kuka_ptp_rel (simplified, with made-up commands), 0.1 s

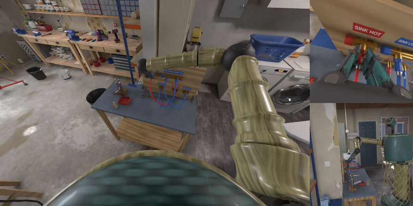R joints 102 18 69 93 -123 -78 -79, 895 24 1116, 65 -22 -73, -32 -95 1, 19. Torso joints 777. Head 0 49. Camera 124 1 1623, 66 0 -75, 0 -100 0

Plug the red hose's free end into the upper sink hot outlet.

PTP_REL {A1 0.07, A2 -0.10, A3 -0.22, A4 0.04, A5 -0.53, A6 0.04, A7 0.25}
GRIP(0.0)
